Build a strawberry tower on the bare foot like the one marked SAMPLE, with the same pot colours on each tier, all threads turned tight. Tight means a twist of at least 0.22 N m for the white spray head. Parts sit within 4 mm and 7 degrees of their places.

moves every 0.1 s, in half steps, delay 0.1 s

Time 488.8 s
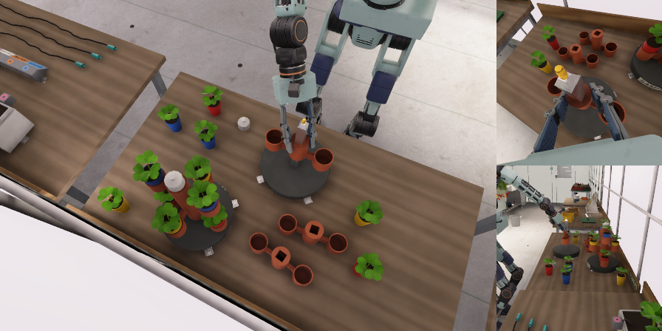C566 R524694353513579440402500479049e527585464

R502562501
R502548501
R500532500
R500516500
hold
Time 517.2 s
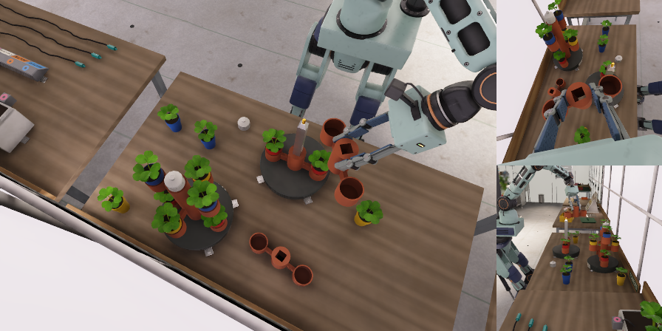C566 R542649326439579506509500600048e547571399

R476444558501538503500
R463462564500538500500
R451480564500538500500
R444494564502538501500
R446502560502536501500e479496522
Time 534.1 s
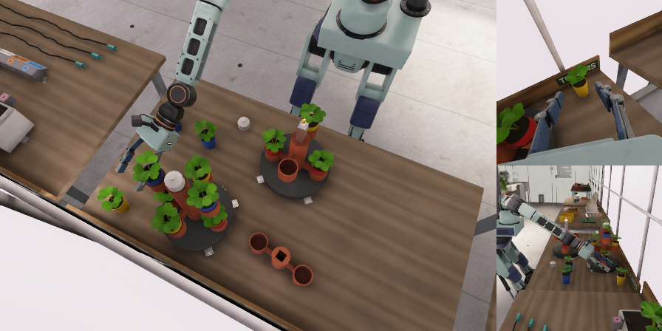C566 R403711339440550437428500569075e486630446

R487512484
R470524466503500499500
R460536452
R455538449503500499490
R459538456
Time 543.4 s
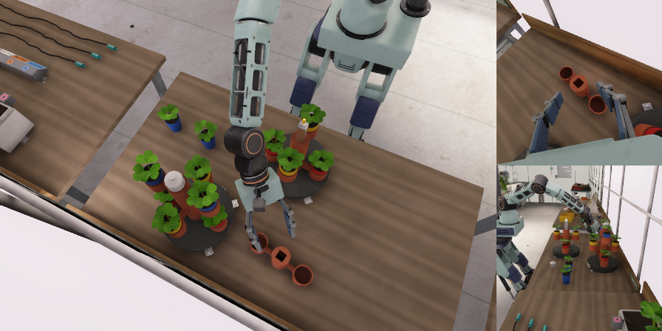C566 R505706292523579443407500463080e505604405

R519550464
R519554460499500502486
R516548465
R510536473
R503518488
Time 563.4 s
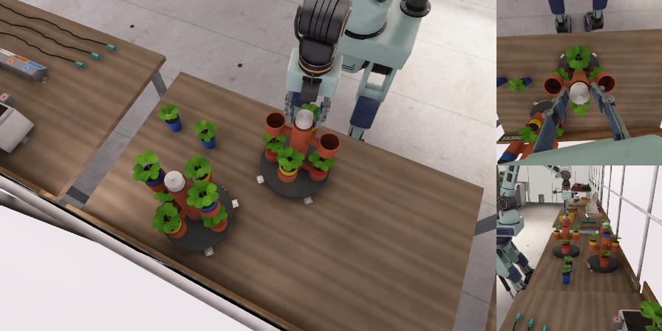C566 R524661353500600499597499478054e558555426

R500500500500422500500
R500500500498402499500
R500500500498396499500e486502507
R500500500499392502500
R499500502499390502500
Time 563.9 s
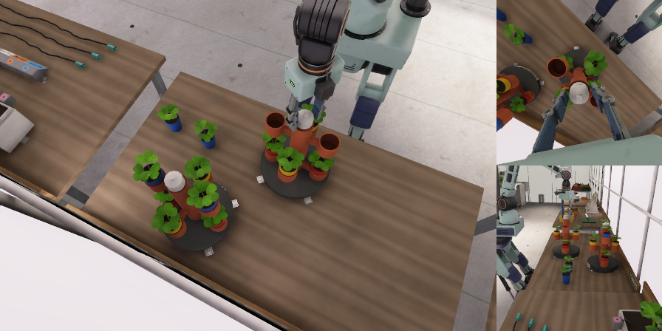C566 R524661353501600499583500556054e557555427

R500500500500392500500
R500500500500394500500
R500500500500392500500
R500500500499392502500
R500500500497394501500e486502507
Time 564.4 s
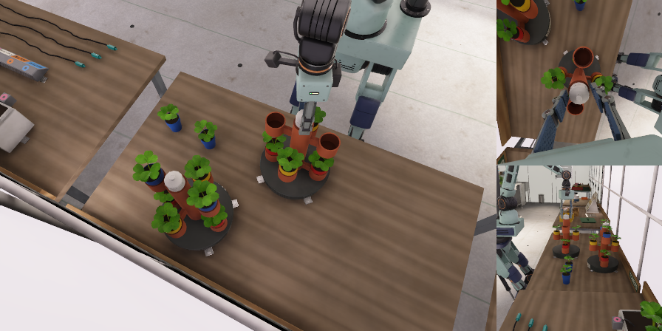C566 R524661353501600499496501600054e554556428

R500500500500394500500
R499500502500394500500
R500500500500394500500
R500500500499394502500
R501500498499392502500e480504508
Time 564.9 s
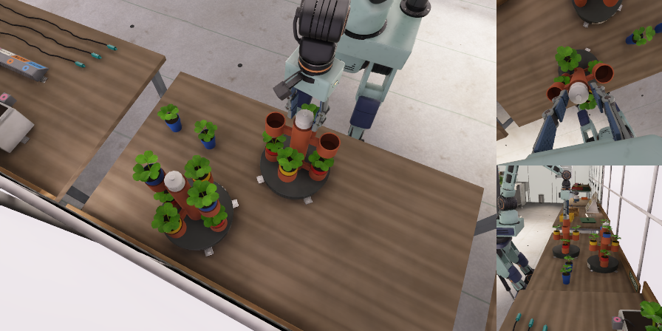C566 R524661353501600499413501550054e551556429

R500500500500394500500
R498500499500392500500
R500500500500394500500
R500500500500394500500
R500500500500392500500
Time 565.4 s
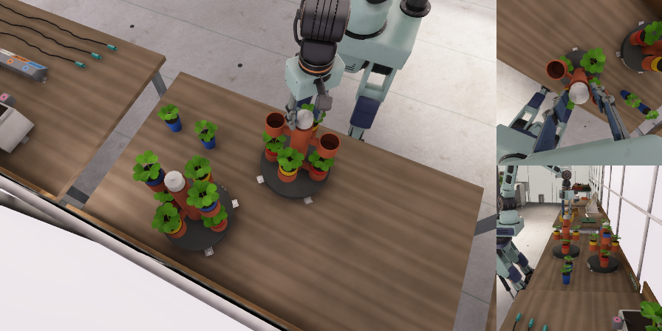C566 R524661353501600499407500463054e546558431

R500502500497392501500e471510512
R500500500497394501500
R499500502500394500500
R500500500500392500500
R500500500499394502500e453520512
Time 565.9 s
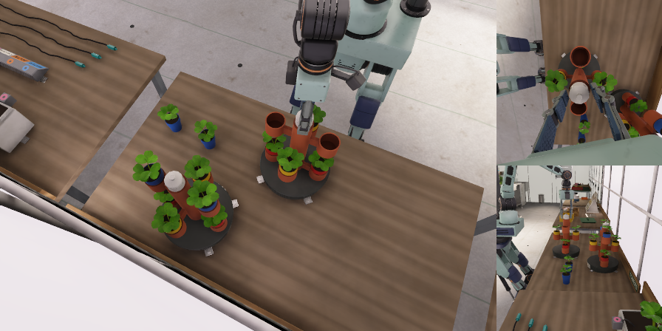C566 R524661353501600499492499400054e538560435

R500500500499392502500
R500500500500394500500
R498500499500394500500
R500500500500394500500
R500502500499398502500
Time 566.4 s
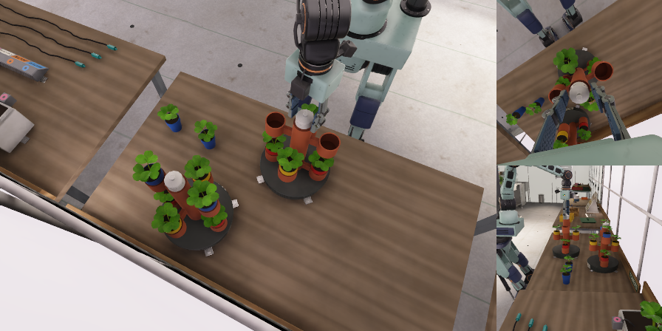C566 R524660353501600499581499441054e525567438

R500502500499418502500
R500500500500440500500e459534504
R500500500500468500500
hold
hold
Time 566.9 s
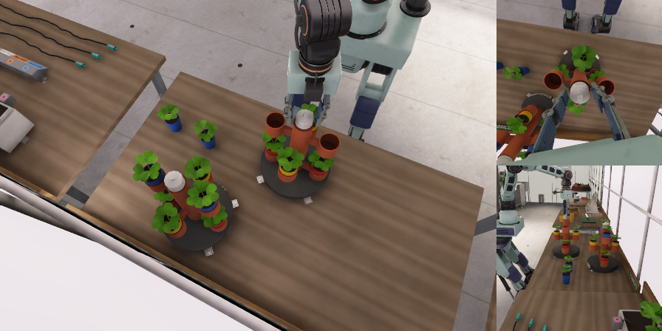C566 R524661353500600499600499494054e515575439

R500500500
R498500499501500498482
hold
R500500500
hold
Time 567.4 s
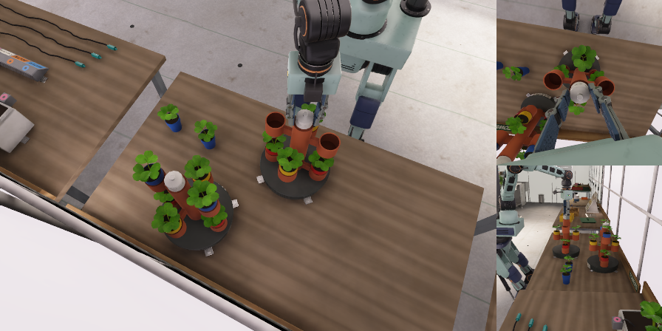C566 R524661353501600499600499494045e514575439

hold
hold
R499500502499506502500
R499500502499526502500
R499500502500552500500
R499500502502578501500
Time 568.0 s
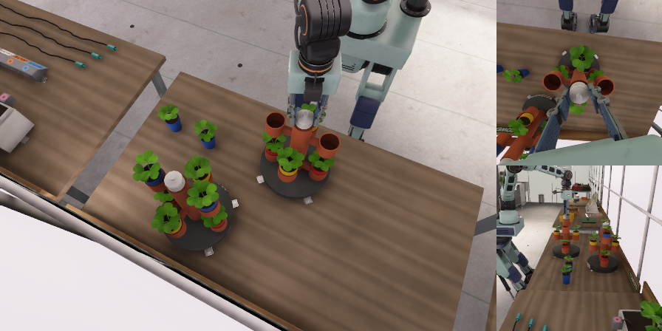C566 R524661353501600499599499486041e516574439

R499500502503598499500
R499500502501608498500
R499500502500608500500
R500500500502606501500e548474489
R500500500501608498500
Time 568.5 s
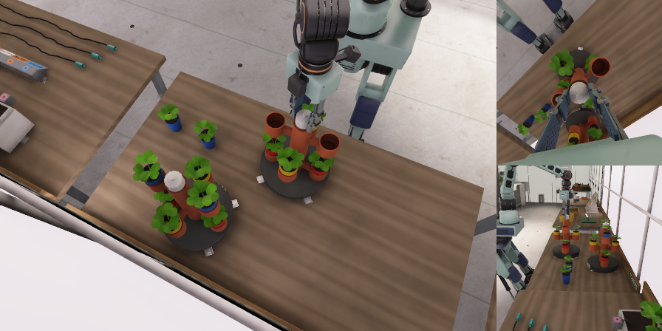C566 R524661353501600499552498415041e528565437

R500500500501610498500
R500500500502608501500
R500500500502608501500
R500500500503608499500
R500500500503610499500
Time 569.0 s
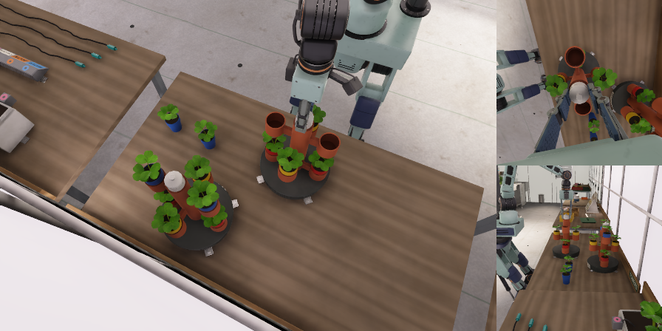C566 R524661353501600499456499410041e540559434

R500500500503608499500e521492490
R500500500501604498500
R498500499501608498500
R498500499501606498500
R498500499501608498500
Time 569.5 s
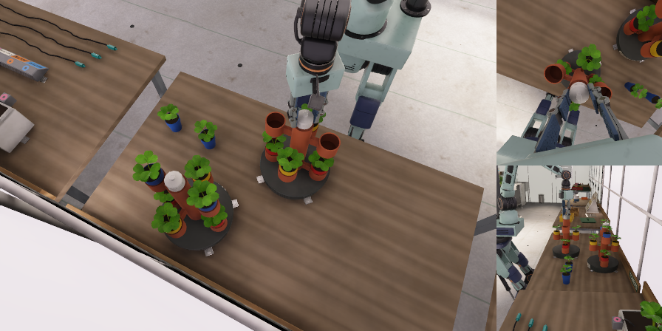C566 R524661353500600499400500490041e548557431

R498500499501606498500
R498500499501608498500
R498500499499608497500e507498497
R498500499498608499500
R498498499498606499500
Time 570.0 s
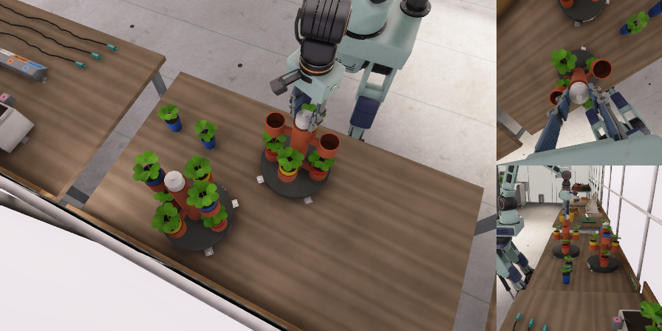C566 R524661353500600500431500572041e552556429

R498498499498608499500
R497498501500608500500
R497498501500606500500
R497498501500606500500
R497498501501606498500
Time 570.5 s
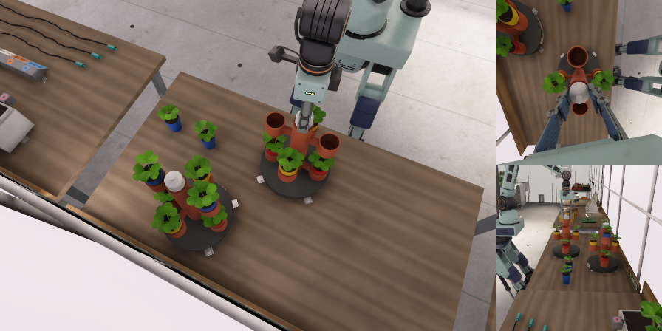C566 R524661353501600499535501594041e555556428

R497498501501606498500
R499498502500608500500e503500499
R499498502503608499500
R499498502503606499500
R499498502501584498500
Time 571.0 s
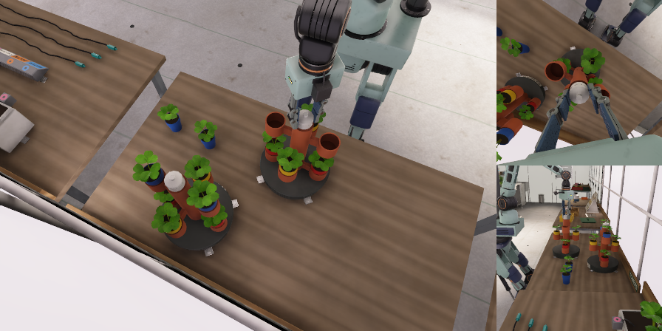C566 R524661353501600499598500521041e557555427

R499498502501560498500
R499498502501532498500
hold
hold
R499498502500500500513
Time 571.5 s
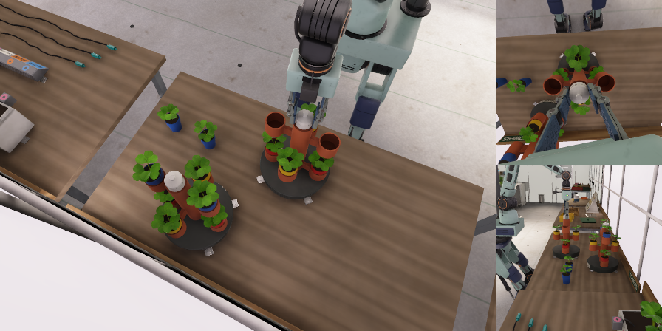C566 R524661353500600499597499474041e558555426

hold
hold
hold
R501500498501494498500
R501500498500474500500
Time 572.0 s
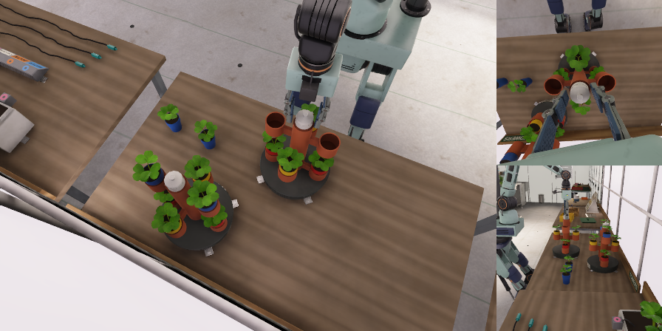C566 R524661353500600499596499474054e558555426

R500500500500448500500
R501500503500420500500
R500500500500404500500
R500502500500396500500
R500502500499394502500
